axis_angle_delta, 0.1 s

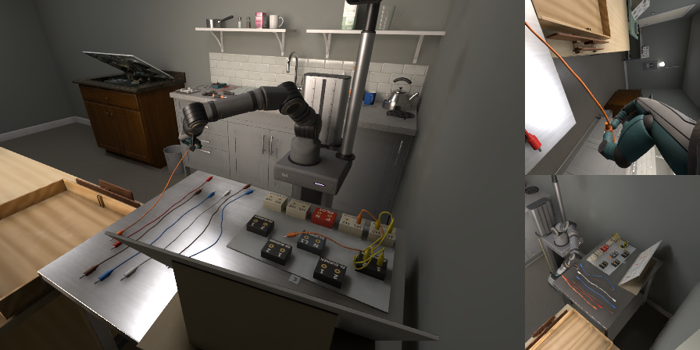R 426 -304 239, -59 -1 -80, 2 -100 0, 2, tips 16 29 90, 16 49 90, 6 38 52. Base. Camera 1100 328 621, -77 -40 -49, -47 88 1

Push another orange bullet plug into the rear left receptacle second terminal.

position: 0.9 0.0 10.2; rotation: 0.14 -0.99 0.08 15.3; gripper: 0.0; thumb: 0.1 1.1 -0.6; index: 0.2 -1.0 -0.6; middle: 0.0 0.0 0.0
base: 0.0 0.0 0.0
